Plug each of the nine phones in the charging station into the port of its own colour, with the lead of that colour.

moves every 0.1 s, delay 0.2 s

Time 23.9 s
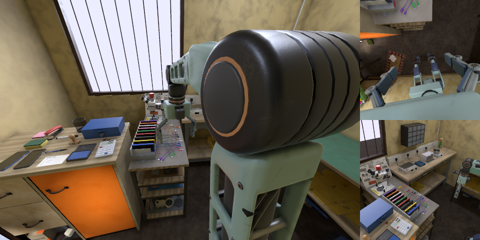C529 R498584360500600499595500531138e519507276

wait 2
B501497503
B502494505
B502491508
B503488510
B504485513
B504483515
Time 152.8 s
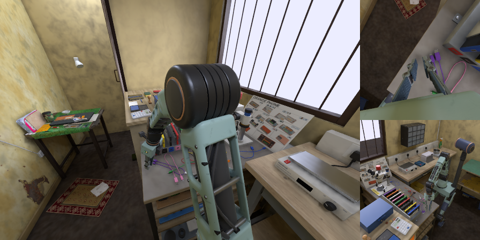C529 R459630368475596510537500593020e509514296

R511488522
R508492516501500501500
R504495509501500501500
hold
hold
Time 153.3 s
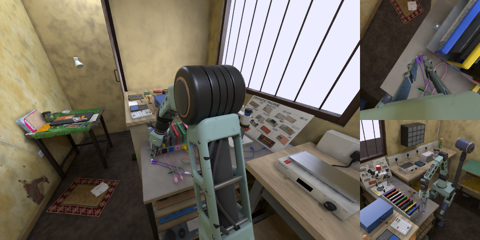C529 R465623379472595511538500593020e511514299

hold
hold
R496505495499500499500
R493511489499500498500
R490517485499500497500
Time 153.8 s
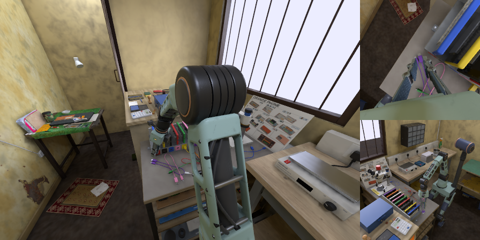C529 R464624378472595511538501593020e511514299

R489520483499500496500
R490518488
R494514495
R497511499
R498508500
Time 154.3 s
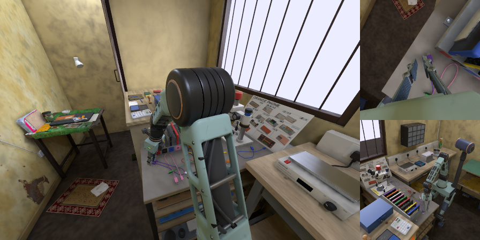C529 R460633372476597510538500593020e507516300

hold
hold
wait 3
R499503498
R498503496
R497503492
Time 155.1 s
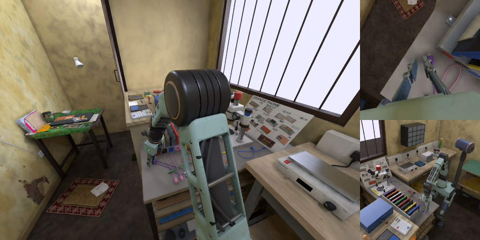C529 R459634372476597510538500593020e506516301

R497503489
R497503489
R497503491
R498501493
R500498496
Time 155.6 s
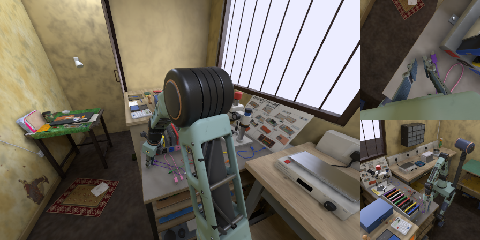C529 R458634369476597511538499593020e507515298

R504490503
R508483510500500501500
R511481518500500502500
R512482523501500503500
R511485522501500503500
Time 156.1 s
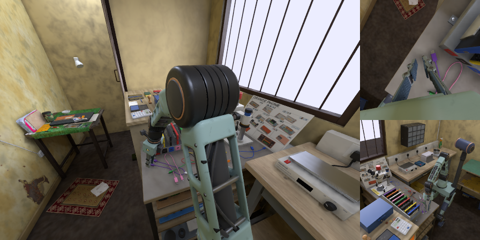C529 R460629370475596510538500593020e509514297

R509489517501500502500
R505494510
hold
hold
hold
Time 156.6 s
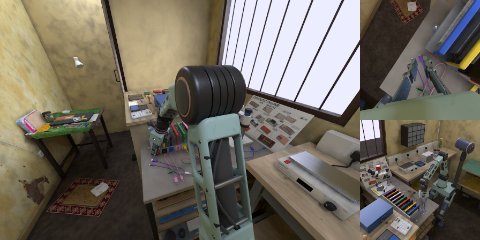C529 R465623379472595511537500593020e511514299

hold
R501506500500498500500
R503512500500496500500
R504519500500496500500
R503522500500496500500
R500522500500497500500
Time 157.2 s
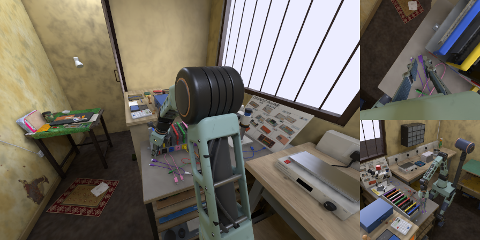C529 R465626379472595510534500594020e511516302

R498517501
R498512500
R498507501
hold
hold
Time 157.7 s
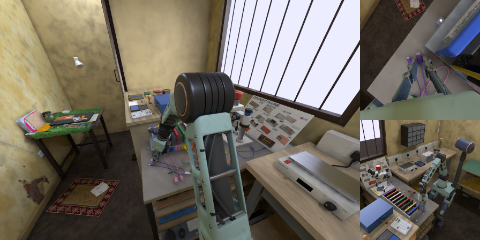C529 R465636379471595509531500595020e510518306

R499502500500500500480
hold
hold
hold
hold
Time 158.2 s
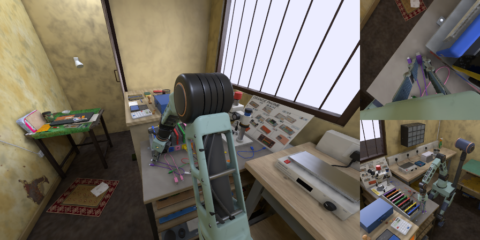C529 R465636379471595509531500595015e510518306

hold
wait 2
R498498501
R495494500500499500500
R489486498500498500500
R485480497500498500500
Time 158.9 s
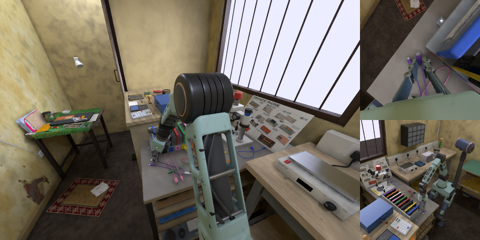C529 R464635379471595509531500595015e510518306

R480475498500496500500
R478473499500494500500
R480470499499494500500
R483468498500495500500
R489467498500496501500
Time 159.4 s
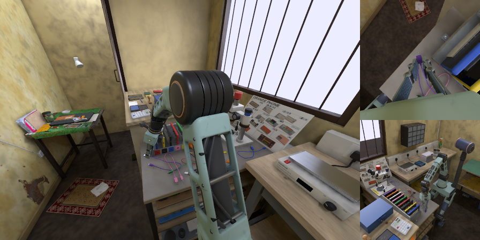C529 R454621378471595507522500597015e508516302

R493467498500497501500
R497474498500498500500
R498483498
R499492500500499500500
hold
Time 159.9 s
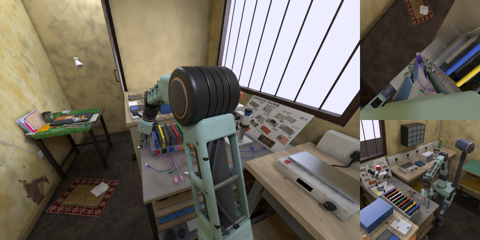C529 R451606377470595506518500598015e509514298

hold
hold
hold
hold
hold
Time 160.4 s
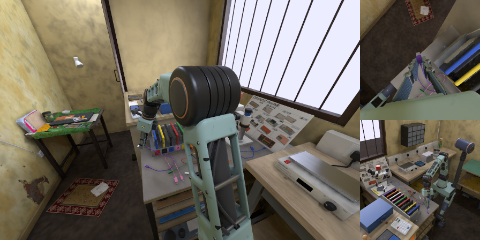C529 R450606377470595505517500599015e509514298

hold
hold
hold
hold
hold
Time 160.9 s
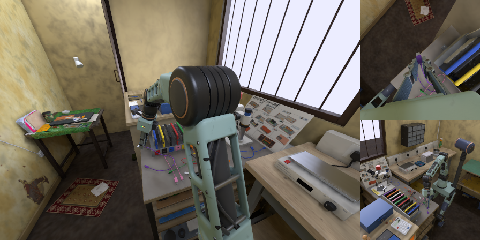C529 R451606377470595505517500599015e509514298

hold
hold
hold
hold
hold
